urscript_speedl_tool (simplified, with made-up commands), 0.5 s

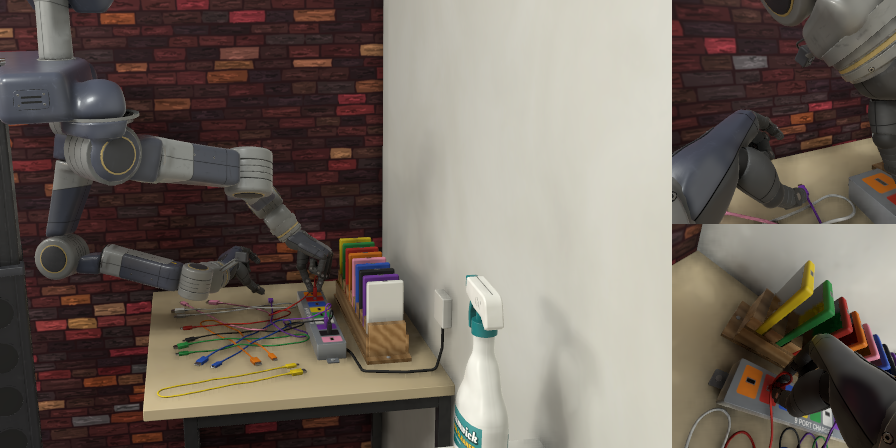R -52 676 1953, 1 100 -10, 100 -1 1, 0, tips 14 35 124, 16 52 126, 7 45 62, -10 43 56, -22 42 51. L -189 663 2006, 58 61 55, 16 57 -80, 50, tips 15 -2 124, 15 -91 125, 7 -43 74, -10 -40 66, -21 -39 60. Base. Camera 739, 0 26 97, 100 1 0

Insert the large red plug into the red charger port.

right: speedl(in_tool([-0.002, 0.000, 0.015, 0.03, 0.06, -0.02]), a=5)
right: rq_move(255)
right: set_thumb([0.004, 0.035, -0.017])
right: set_index([0.008, -0.033, -0.023])
right: set_middle([0.000, 0.000, 0.000])
right: set_ring([0.000, -0.001, 0.002])
right: set_little([0.000, 0.000, 0.000])
left: speedl(in_tool([0.000, 0.000, 0.000, 0.00, 0.00, 0.00]), a=5)
left: rq_move(122)
left: set_thumb([0.000, 0.000, 0.000])
left: set_index([0.000, 0.000, 0.000])
left: set_middle([0.000, 0.000, 0.000])
left: set_ring([0.000, 0.000, 0.000])
left: set_little([0.000, 0.000, 0.000])
set_base([0.000, 0.000, 0.000])
